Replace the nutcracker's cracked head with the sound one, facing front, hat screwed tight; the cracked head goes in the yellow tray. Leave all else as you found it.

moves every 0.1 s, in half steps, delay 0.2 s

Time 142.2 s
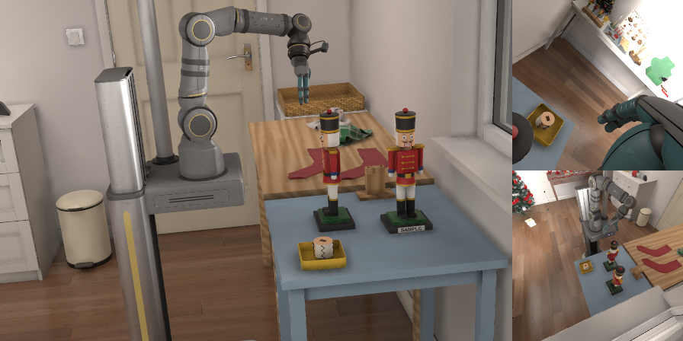C519 R525605716500600500490500401080t513489603i518589604m503590605e453550713

hold
hold
hold
hold
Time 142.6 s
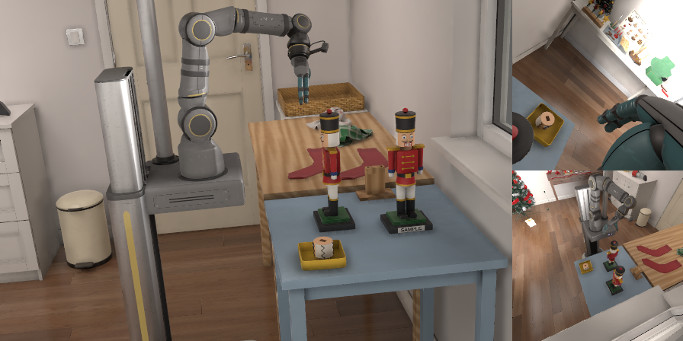C519 R525605716500600500490500401080t513489603i518589604m503590605e453550713

hold
hold
hold
hold
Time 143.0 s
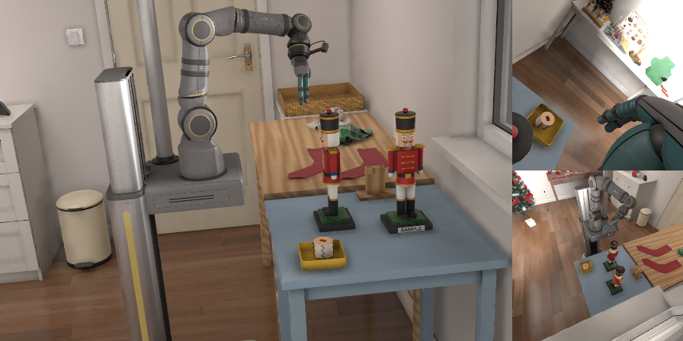C519 R525605716500600500490500401080t513489603i518589604m503590605e453550713

done
